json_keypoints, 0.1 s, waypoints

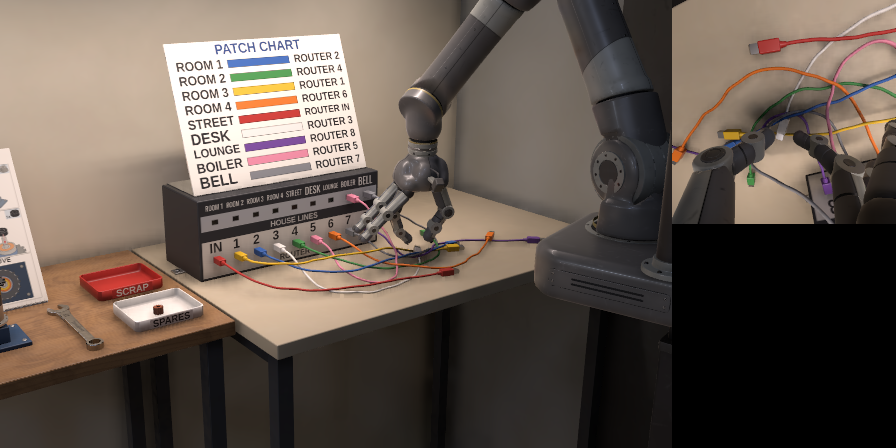R 529 -75 56, 6 -5 -100, 62 78 0, 24, tips 0 -25 176, 30 125 157, 0 23 178, -30 122 159. Base. Camera -402 1373 604, 59 -75 -29, -78 -62 0
{"arm": {"points": [521.2, -69.1, 176.0, 514.9, -92.4, 56.5, 542.2, -58.0, 56.4], "thumb": [0.0, -24.7, 175.6], "index": [30.3, 125.1, 156.5], "middle": [0.0, 22.5, 178.1], "ring": [-30.3, 122.0, 159.5]}, "base": [0.0, 0.0, 0.000]}

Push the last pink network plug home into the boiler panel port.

{"arm": {"points": [523.6, -72.4, 172.4, 521.9, -97.2, 52.9, 541.9, -57.3, 52.6], "thumb": [0.0, -25.1, 175.6], "index": [30.3, 125.1, 156.6], "middle": [0.0, 22.9, 178.0], "ring": [-30.3, 124.8, 156.6]}, "base": [-0.4, 0.0, 0.001]}
